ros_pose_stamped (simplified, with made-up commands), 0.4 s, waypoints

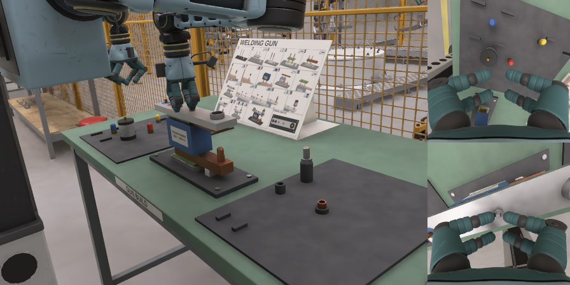R 313 4 148, 0 0 -100, -34 -94 0, 11, tips 19 -13 109, 19 14 109, -19 13 109, -19 -13 109. L 334 378 164, 0 0 -100, 97 25 0, 18, tips 19 17 109, 19 -17 109, -19 -16 109, -19 17 109. Base. Camera -129 -778 381, 52 79 -33, 81 -58 -9
right_pose: {position: {x: 0.3132, y: 0.0038, z: 0.1475}, orientation: {x: -0.985, y: 0.170, z: -0.001, w: 0.002}}
right_gripper: {position: 0.0106}
right_thumb: {thumb_x: 0.0186, thumb_y: -0.0130, thumb_z: 0.1093}
right_index: {index_x: 0.0186, index_y: 0.0138, index_z: 0.1094}
right_middle: {middle_x: -0.0186, middle_y: 0.0134, middle_z: 0.1094}
right_ring: {ring_x: -0.0186, ring_y: -0.0133, ring_z: 0.1089}
left_pose: {position: {x: 0.3344, y: 0.3783, z: 0.1644}, orientation: {x: 0.611, y: 0.792, z: 0.002, w: 0.000}}
left_gripper: {position: 0.0178}
left_thumb: {thumb_x: 0.0186, thumb_y: 0.0167, thumb_z: 0.1092}
left_index: {index_x: 0.0186, index_y: -0.0173, index_z: 0.1089}
left_middle: {middle_x: -0.0186, middle_y: -0.0164, middle_z: 0.1086}
left_ring: {ring_x: -0.0186, ring_y: 0.0169, ring_z: 0.1087}
base: {forward: 0.0000, left: 0.0000, turn_left: 0.000}

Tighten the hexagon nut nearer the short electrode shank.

right_pose: {position: {x: 0.3132, y: 0.0040, z: 0.1476}, orientation: {x: -0.986, y: 0.169, z: 0.000, w: 0.002}}
right_gripper: {position: 0.0027}
right_thumb: {thumb_x: 0.0186, thumb_y: -0.0114, thumb_z: 0.1085}
right_index: {index_x: 0.0186, index_y: 0.0090, index_z: 0.1089}
right_middle: {middle_x: -0.0186, middle_y: 0.0060, middle_z: 0.1089}
right_ring: {ring_x: -0.0186, ring_y: -0.0059, ring_z: 0.1089}
left_pose: {position: {x: 0.3344, y: 0.3780, z: 0.1645}, orientation: {x: 0.611, y: 0.792, z: 0.002, w: 0.000}}
left_gripper: {position: 0.0176}
left_thumb: {thumb_x: 0.0186, thumb_y: 0.0166, thumb_z: 0.1092}
left_index: {index_x: 0.0186, index_y: -0.0172, index_z: 0.1087}
left_middle: {middle_x: -0.0186, middle_y: -0.0159, middle_z: 0.1080}
left_ring: {ring_x: -0.0186, ring_y: 0.0164, ring_z: 0.1089}
base: {forward: 0.0001, left: -0.0001, turn_left: 0.000}
